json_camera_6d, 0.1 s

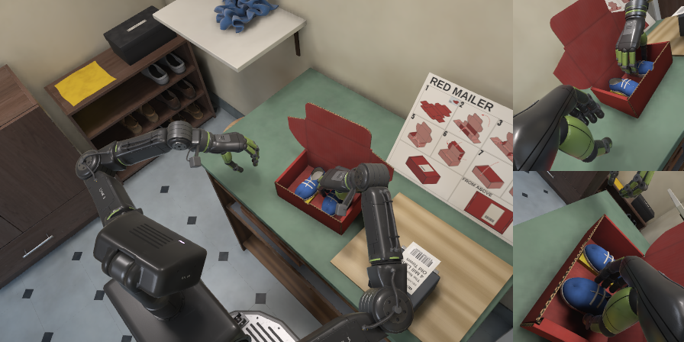R 226 78 1132, 22 52 83, -75 -46 48, 51, tips 14 15 124, 21 81 126, 4 81 125, -13 80 122, -27 81 110. L -28 -18 1166, 43 59 68, -87 46 16, 32, tips 15 -23 125, 21 -70 125, 4 -70 125, -12 -71 121, -27 -73 109. Base. Camera 1025, -17 -59 -79
{"right": {"position": [0.226, 0.078, 1.132], "rotation": [-0.630, 0.722, -0.286, -0.745, -0.459, 0.483], "gripper": 0.051, "thumb": [0.014, 0.015, 0.124], "index": [0.021, 0.081, 0.126], "middle": [0.004, 0.081, 0.125], "ring": [-0.013, 0.080, 0.122], "little": [-0.027, 0.081, 0.110]}, "left": {"position": [-0.028, -0.018, 1.166], "rotation": [0.217, 0.660, -0.719, -0.875, 0.458, 0.157], "gripper": 0.032, "thumb": [0.015, -0.023, 0.125], "index": [0.021, -0.070, 0.125], "middle": [0.004, -0.070, 0.125], "ring": [-0.012, -0.071, 0.121], "little": [-0.027, -0.073, 0.109]}, "base": [0.000, 0.000, 0.000]}

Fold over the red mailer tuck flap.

{"right": {"position": [0.226, 0.078, 1.132], "rotation": [-0.630, 0.722, -0.286, -0.745, -0.459, 0.484], "gripper": 0.057, "thumb": [0.015, 0.010, 0.124], "index": [0.021, 0.083, 0.126], "middle": [0.004, 0.083, 0.125], "ring": [-0.013, 0.084, 0.122], "little": [-0.027, 0.085, 0.110]}, "left": {"position": [-0.028, -0.018, 1.166], "rotation": [0.217, 0.661, -0.719, -0.875, 0.458, 0.157], "gripper": 0.032, "thumb": [0.015, -0.023, 0.125], "index": [0.021, -0.070, 0.125], "middle": [0.004, -0.070, 0.125], "ring": [-0.012, -0.071, 0.121], "little": [-0.027, -0.073, 0.109]}, "base": [0.000, 0.000, 0.000]}
